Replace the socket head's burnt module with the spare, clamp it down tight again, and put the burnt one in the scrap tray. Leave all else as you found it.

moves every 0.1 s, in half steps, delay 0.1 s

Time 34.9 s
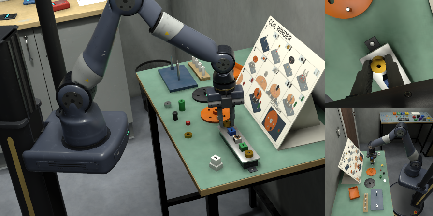C530 R527730610500600500599500512023e462617616

R496498500500390500500
R496498500498392501500
R496498500498392501500
R496498500500390500500
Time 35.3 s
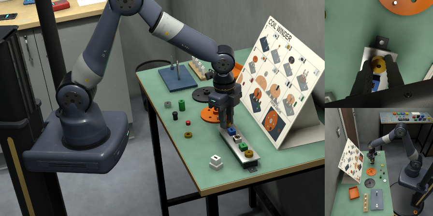C530 R527729610500600500562500578023e462617615

R496498500498390501500
R495498498498392501500
R495498498498392501500
R495498498498392501500
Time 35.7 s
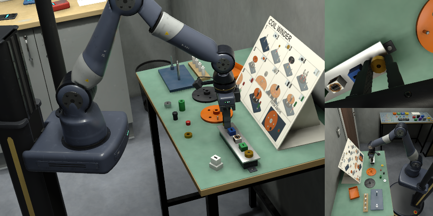C530 R527729610500600500487500599023e462617615

R495498498498390501500
R495498498498392501500
R495498498498392501500
R495498498498392501500
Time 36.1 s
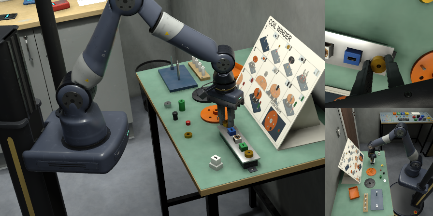C530 R527729610500600501427500569023e462617615

R495498498497392499500
R495498498497390499500
R496498497497390499500
R496498497498398501500
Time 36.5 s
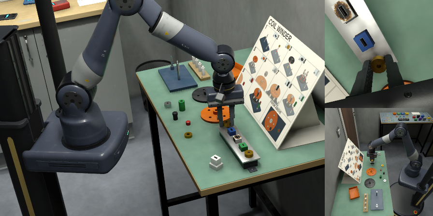C530 R527729610500600500400500496023e462617616

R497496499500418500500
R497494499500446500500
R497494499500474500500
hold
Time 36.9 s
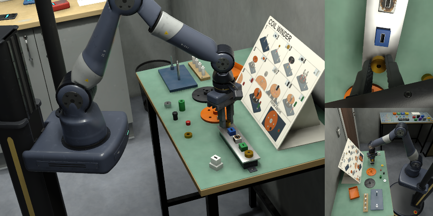C530 R527729610500600500425500433023e462616616

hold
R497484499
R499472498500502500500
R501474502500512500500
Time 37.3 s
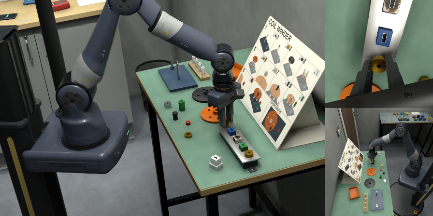C530 R526728610500600500428500431023e461616616

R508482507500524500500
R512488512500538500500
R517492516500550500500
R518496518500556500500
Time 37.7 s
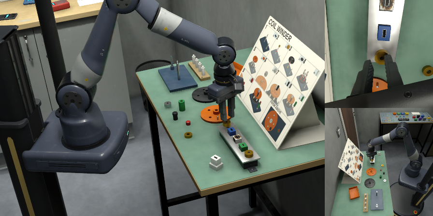C530 R528723611500600500417500444017e460615616

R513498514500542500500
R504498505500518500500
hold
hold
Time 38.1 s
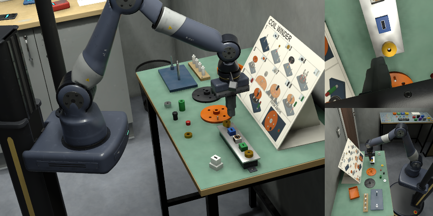C530 R531723614500600500404500471000e462616618

R494498496500508500536
R489498492502518499500
R484500485502528499500
R483502484500532500500
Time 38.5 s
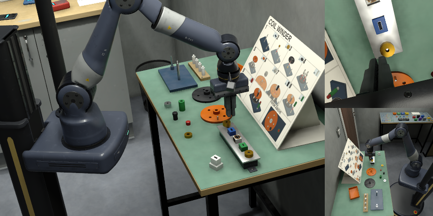C530 R530723613500600500403500477007e462616617

R484502485499528498500
R486502489500524500500
R489506492500516500500
R493510495500510500500
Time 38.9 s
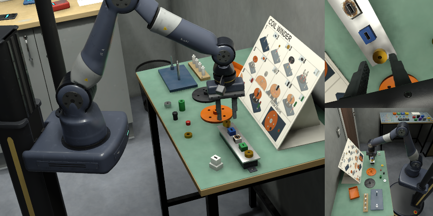C530 R527724611500600500400500498036e460615616

R496514497
R497518499
R497518499
R497514499
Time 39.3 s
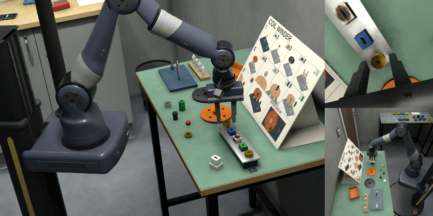C530 R526727610500600500400500502036e461616616

R500510500
R500506500
hold
hold
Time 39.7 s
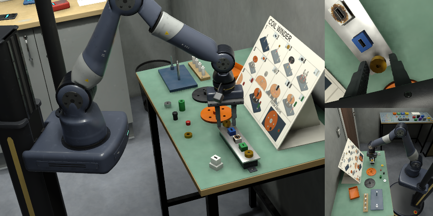C530 R527729610500600500400500502036e462617616

R497498499500500500464
hold
hold
hold
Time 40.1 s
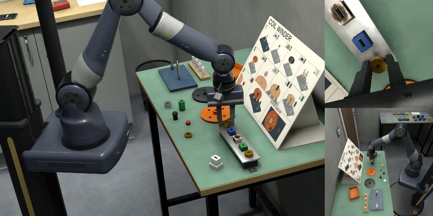C530 R527729610500600500400500502024e462617616

hold
R497496499
R497494499
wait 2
R497496499500516500500
R497500499500536500500
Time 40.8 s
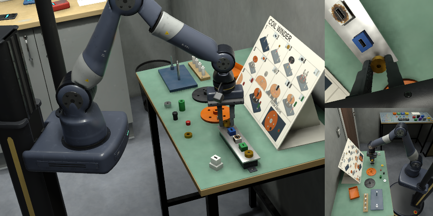C530 R527729610500600500400500503023e462617616

R497504499500562500500
R497502499502584499500
R497500499502594499500
R497500499500594500500
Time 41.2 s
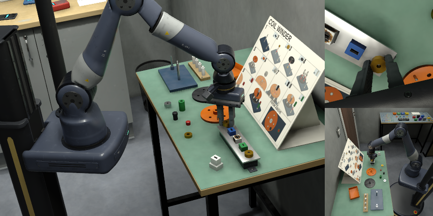C530 R527729610500600500410500544023e462617616

R497500499500594500500
R496500500500596500500
R496500500500596500500
R496500500500596500500
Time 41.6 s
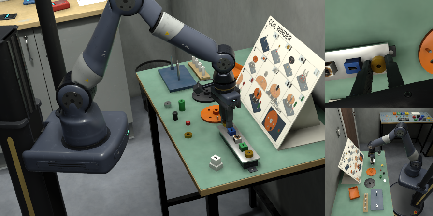C530 R527729610500600500460500592023e463617616

R496500500500596500500
R496500500500596500500
R496500500500598500500
R496500500500596500500
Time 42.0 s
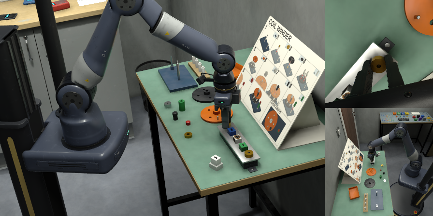C530 R527729610500600500539500592023e463617616

R496500500500596500500
R496500500500592500500
R496498500500574500500
R496498500500546500500
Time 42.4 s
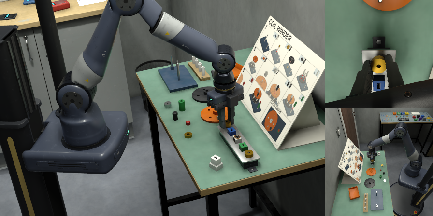C530 R527729610499600500588500547023e463617616

R496498500500508500500
R496498500500474500500
R496498500500436500500
R496498500500406500500
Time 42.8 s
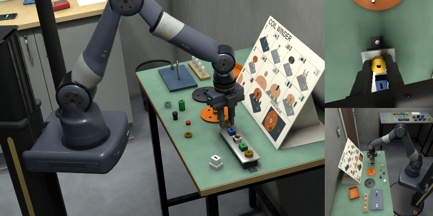C530 R527729610500600500587500549023e463617616

R496498500500394500500
R496498500500390500500
R496498500500390500500
R496498500500390500500
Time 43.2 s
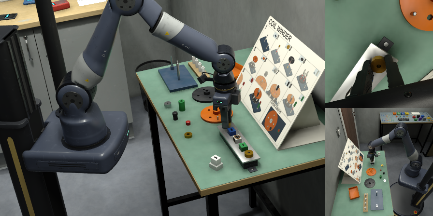C530 R527729610500600500529500596023e463617616

R496498500500390500500
R496498500498392501500
R496498500498390501500
R496498500500392500500
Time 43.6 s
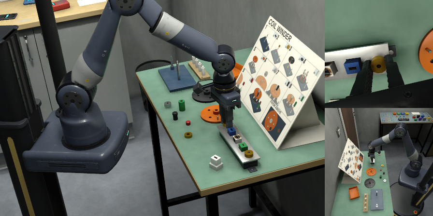C530 R527729610500600500452500588023e463617616

R496498500500390500500
R497498499498390501500
R497498499500390500500
R497498499500390500500
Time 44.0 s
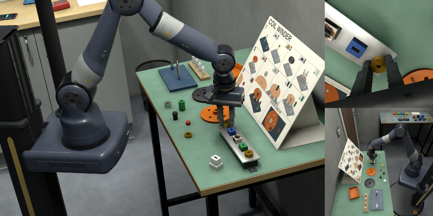C530 R527729610500600500403500526023e463617616

R497498499499394498500
R497498499499392498500
R497498499500392500500
R497498499498400501500
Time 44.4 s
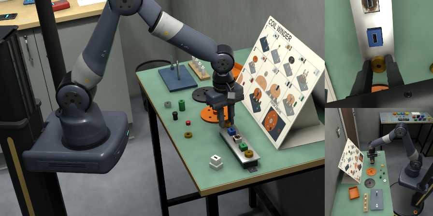C530 R527729610500600500414500448023e462616616

R497496499500422500500
R497494499500450500500
R497494499500476500500
hold
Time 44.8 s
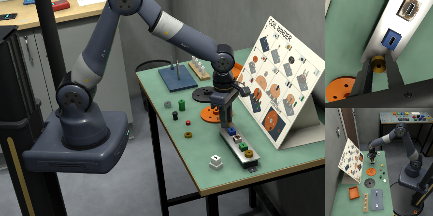C530 R526729610500600500450500413023e462616616

hold
R497484499500500500500
R500470500
R502470504500510500500
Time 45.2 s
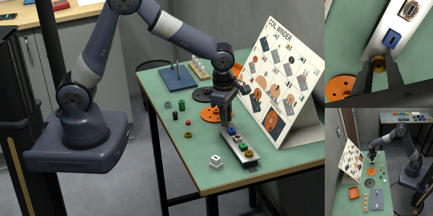C530 R526727610500600500451500413023e461616616

R505478506500522500500
R510488511500534500500
R516492515500546500500
R518496518500556500500
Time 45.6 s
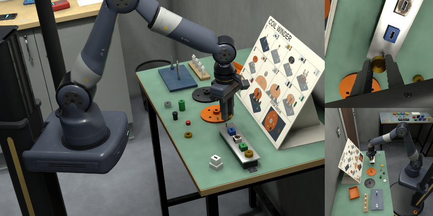C530 R528723612500600500435500424023e460615616

R519498517502560499500
R519498517502562499500
R520500519500562500500
R518504520500560500500
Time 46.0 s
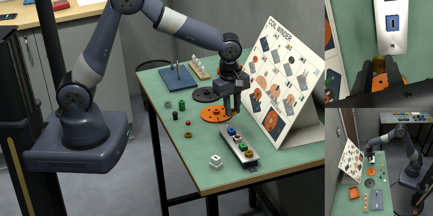C530 R533722616500600500408500460023e463617618

R519506517499560498500
R519508517499562498500
R520510519502560499500
R518514518502556499500
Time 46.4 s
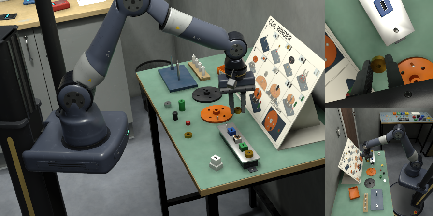C530 R538724620500600500400500504023e466619620

R514520515500550500500
R510530511500536500500
R505540506502522499500
R503544501502512499500
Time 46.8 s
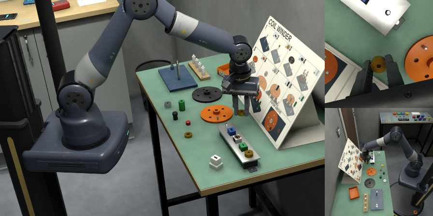C530 R541730623500600500407500536023e471623621

R500544500
R497532499
R497518499
R497504499
